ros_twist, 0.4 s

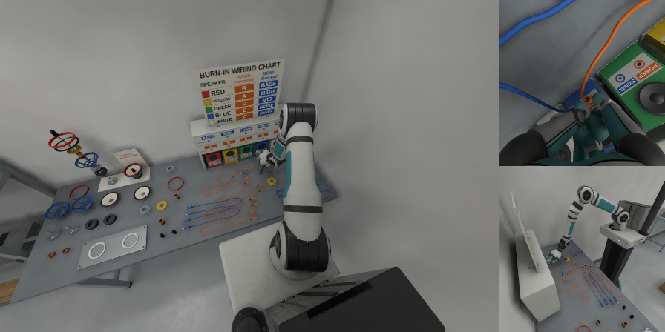R 681 -157 42, 69 7 -72, 72 -11 68, 38, tips 0 34 65, -12 14 89, 17 20 146, -16 13 144, 17 4 82. Base. Camera 13 161 919, 57 -20 -80, -33 -94 0

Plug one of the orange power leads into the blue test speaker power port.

twist: {linear: {x: -0.004, y: 0.000, z: -0.006}, angular: {x: -0.02, y: -0.02, z: 0.01}}
gripper: {position: 0.030}
thumb: {thumb_x: 0.000, thumb_y: 0.000, thumb_z: 0.000}
index: {index_x: 0.000, index_y: 0.000, index_z: 0.000}
middle: {middle_x: -0.006, middle_y: -0.004, middle_z: 0.000}
ring: {ring_x: 0.005, ring_y: 0.003, ring_z: 0.003}
little: {little_x: 0.000, little_y: 0.000, little_z: 0.000}
cmd_vel: {linear: {x: 0.000, y: 0.000}, angular: {z: 0.000}}
